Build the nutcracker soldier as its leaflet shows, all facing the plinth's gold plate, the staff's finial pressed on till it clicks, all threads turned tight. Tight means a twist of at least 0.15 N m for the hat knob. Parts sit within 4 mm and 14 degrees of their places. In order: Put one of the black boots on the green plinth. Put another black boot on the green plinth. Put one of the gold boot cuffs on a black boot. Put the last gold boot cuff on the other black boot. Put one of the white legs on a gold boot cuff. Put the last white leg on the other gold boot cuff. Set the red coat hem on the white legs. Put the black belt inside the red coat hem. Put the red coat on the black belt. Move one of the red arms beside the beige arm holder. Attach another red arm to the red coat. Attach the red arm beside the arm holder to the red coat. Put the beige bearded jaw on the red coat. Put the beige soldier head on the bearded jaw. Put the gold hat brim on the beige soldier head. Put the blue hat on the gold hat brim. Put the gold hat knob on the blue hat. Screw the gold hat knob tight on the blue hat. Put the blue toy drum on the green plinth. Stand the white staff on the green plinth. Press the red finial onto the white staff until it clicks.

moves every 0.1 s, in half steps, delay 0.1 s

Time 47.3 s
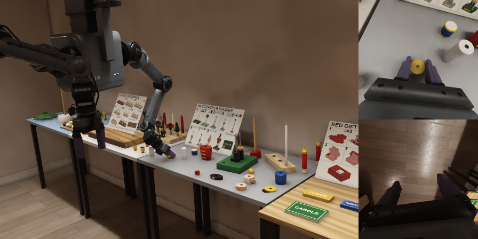C514 R415593548500600500551500586094e348492545 L475682781552571548567500426037e470568787

L500500500500500500490
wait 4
L500484500
L499464497502500501500
L499444488504498506500
L497432477506496511500
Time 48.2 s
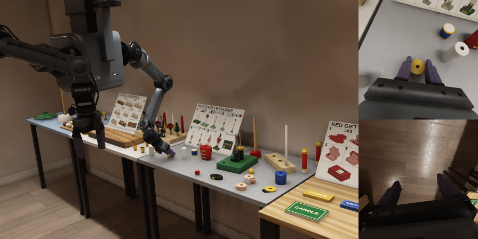C514 R415593548500600500551500586094e348492545 L475678781552571548567500426036e471566787

L507430464509494515500
L520434450512494518500
L541440442509498515500
L561444442504502511500
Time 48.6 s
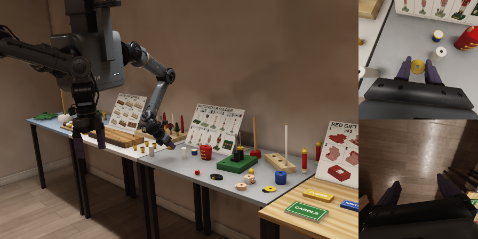C514 R415593548500600500551500586094e348492545 L476665774544573553569510429036e474556793

L576452444501504507500
L581458446498506504500
L588464445496508500500
L592466447495508498500e498524486
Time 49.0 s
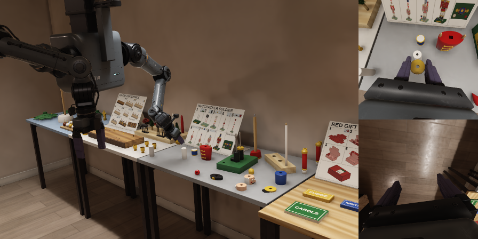C514 R415593548500600500551500586094e348492545 L492652760538575554566518427036e468556796

L591468449495508496500e502526481
L594468448496508494500
L591470449496508494500
L590470446494508493500
